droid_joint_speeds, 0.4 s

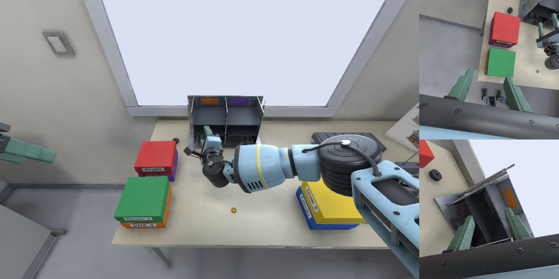R joints 95 9 -115 82 -13 -65 42, 648 17 138, 97 20 -16, 21 -23 95, 55. L joints 115 84 -63 139 100 -90 54, 349 320 362, 42 -14 -90, -8 -99 12, 55. Torso joints 469. Base. Head 0 44. Camera 154 0 592, 72 0 -69, 0 -100 0

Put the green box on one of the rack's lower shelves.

[-0.06, 0.06, 0.41, 0.51, 0.66, -0.22, 0.24, 0.50, 0.14, 0.19, 0.19, 0.06, 0.47, 0.34, -0.10, 0.50, 0.001, 0.000, 0.000, 0.000, 0.00, 0.00]
